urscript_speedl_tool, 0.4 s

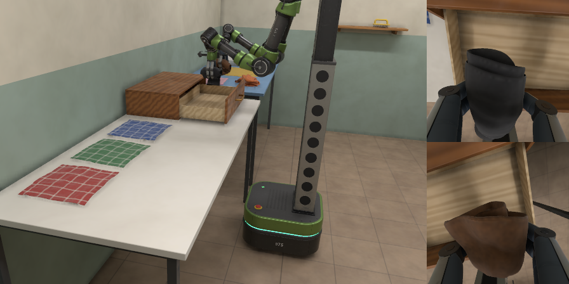R 71 414 2338, 0 100 0, 41 0 91, 25, tips 0 -22 146, 12 20 146, -12 21 146. L 3 409 2072, 0 100 0, 28 0 96, 27, tips 0 22 146, 12 -22 146, -12 -22 146. Base. Camera 642, 1 37 93, 100 -3 0

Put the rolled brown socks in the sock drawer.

speedl(in_tool([0.006, -0.001, 0.065, 0.00, 0.00, -0.07]), a=5) # right
rq_move(208) # right
set_thumb([0.000, 0.000, 0.000]) # right
set_index([0.000, 0.000, 0.000]) # right
set_middle([0.000, 0.000, 0.000]) # right
speedl(in_tool([0.004, 0.021, 0.023, 0.00, 0.00, 0.00]), a=5) # left
rq_move(205) # left
set_thumb([0.000, 0.000, 0.000]) # left
set_index([0.000, 0.000, 0.000]) # left
set_middle([0.000, 0.000, 0.000]) # left
set_base([0.000, 0.000, 0.000])
